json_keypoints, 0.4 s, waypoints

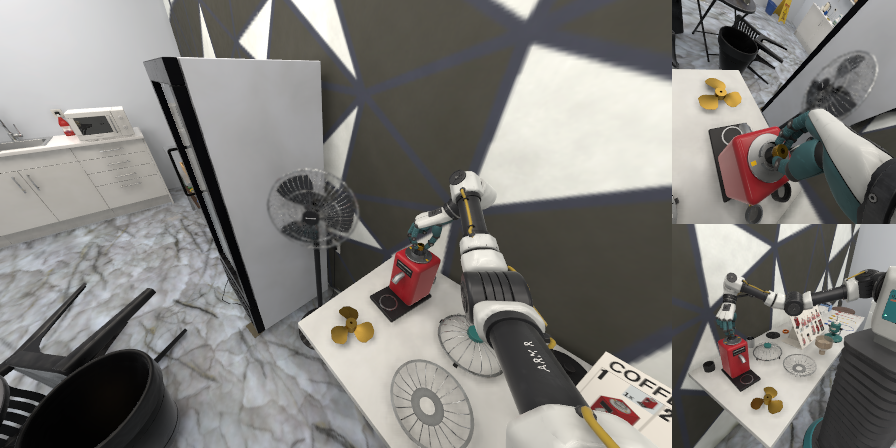R 569 -437 251, 0 1 -100, 51 86 1, 17, tips 15 32 124, 24 62 125, 6 64 125, -10 40 66, -21 39 60. Base. Camera 84 -26 725, 80 -20 -57, -24 -97 0
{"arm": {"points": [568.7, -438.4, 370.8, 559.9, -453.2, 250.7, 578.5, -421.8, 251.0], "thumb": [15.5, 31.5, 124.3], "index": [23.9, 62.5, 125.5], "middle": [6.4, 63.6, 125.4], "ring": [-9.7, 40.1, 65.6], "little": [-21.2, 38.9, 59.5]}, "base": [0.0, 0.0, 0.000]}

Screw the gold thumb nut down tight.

{"arm": {"points": [569.3, -438.2, 370.6, 562.1, -445.0, 250.5, 576.7, -430.6, 250.6], "thumb": [16.5, 44.1, 120.3], "index": [22.5, 54.0, 122.5], "middle": [5.9, 57.0, 122.5], "ring": [-9.6, 40.0, 60.4], "little": [-20.1, 40.0, 54.4]}, "base": [0.1, 0.0, 0.000]}
